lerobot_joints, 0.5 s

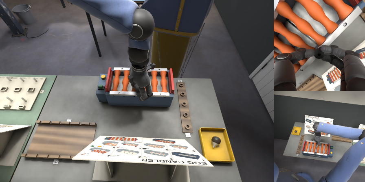R joints 108 23 -112 118 -69 8 129, 630 -25 949, 0 0 -100, 58 81 0, 16, tips 0 -24 159, 15 13 160, -15 16 160. Torso joints 697. Base. Camera 1013 112 1570, -52 -20 -83, -34 94 -2
{"j1.pos": 108.0, "j2.pos": 23.2, "j3.pos": -112.2, "j4.pos": 118.4, "j5.pos": -69.3, "j6.pos": 7.5, "j7.pos": 129.0, "grip.pos": 10, "thumb_x.pos": 0.0, "thumb_y.pos": -23.8, "thumb_z.pos": 158.6, "index_x.pos": 15.2, "index_y.pos": 12.6, "index_z.pos": 159.8, "middle_x.pos": -15.2, "middle_y.pos": 16.4, "middle_z.pos": 160.3, "t1.pos": 697.2, "forward.pos": 0.0, "left.pos": 0.0, "turn_left.pos": 0.0}

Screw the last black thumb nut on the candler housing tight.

{"j1.pos": 106.1, "j2.pos": 24.0, "j3.pos": -109.6, "j4.pos": 118.1, "j5.pos": -71.8, "j6.pos": 6.5, "j7.pos": 162.5, "grip.pos": 0, "thumb_x.pos": 0.0, "thumb_y.pos": -11.9, "thumb_z.pos": 153.0, "index_x.pos": 15.2, "index_y.pos": 7.0, "index_z.pos": 156.6, "middle_x.pos": -15.2, "middle_y.pos": 3.9, "middle_z.pos": 154.0, "t1.pos": 697.5, "forward.pos": -0.1, "left.pos": 0.1, "turn_left.pos": 0.0}
